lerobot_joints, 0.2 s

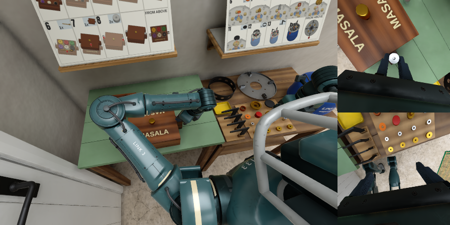R joints 109 57 -82 128 -66 102 -105, 320 -201 153, 0 0 -100, 0 -100 0, 110. L joints 120 42 -109 128 89 -96 -47, 386 207 101, 27 35 -90, 78 -62 -1, 24. Torso joints 233. Base. Camera 33 263 686, 54 -1 -84, -6 -100 -3
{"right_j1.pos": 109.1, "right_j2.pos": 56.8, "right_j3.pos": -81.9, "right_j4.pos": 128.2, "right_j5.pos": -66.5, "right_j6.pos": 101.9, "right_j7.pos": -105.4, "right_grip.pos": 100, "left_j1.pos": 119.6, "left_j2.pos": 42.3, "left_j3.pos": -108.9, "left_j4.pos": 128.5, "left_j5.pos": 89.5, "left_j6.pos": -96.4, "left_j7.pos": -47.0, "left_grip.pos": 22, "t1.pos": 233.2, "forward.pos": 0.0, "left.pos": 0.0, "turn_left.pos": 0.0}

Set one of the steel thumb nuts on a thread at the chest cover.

{"right_j1.pos": 109.1, "right_j2.pos": 56.8, "right_j3.pos": -81.9, "right_j4.pos": 128.2, "right_j5.pos": -66.5, "right_j6.pos": 101.9, "right_j7.pos": -105.4, "right_grip.pos": 100, "left_j1.pos": 119.5, "left_j2.pos": 41.8, "left_j3.pos": -109.1, "left_j4.pos": 128.4, "left_j5.pos": 89.6, "left_j6.pos": -96.8, "left_j7.pos": -46.9, "left_grip.pos": 33, "t1.pos": 233.1, "forward.pos": -0.1, "left.pos": 0.0, "turn_left.pos": 0.0}
